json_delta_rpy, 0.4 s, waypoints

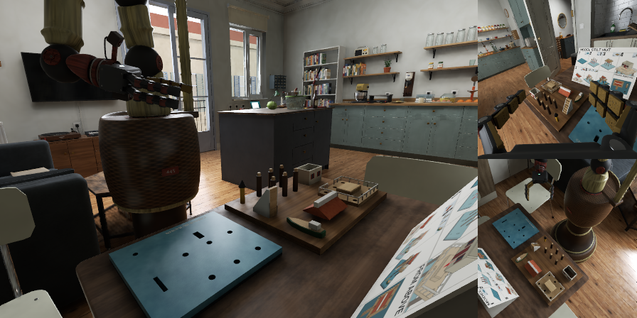R 457 -31 1074, 53 81 -26, 80 -58 -15, 132. Camera 1006 -272 1062, -79 56 -25, 58 81 -3

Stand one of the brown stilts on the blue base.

{"arm": {"position": {"x": -14.5, "y": 79.1, "z": -1.9}, "rotation": {"roll": -13.1, "pitch": 5.3, "yaw": -9.4}, "grip": 0.62}}
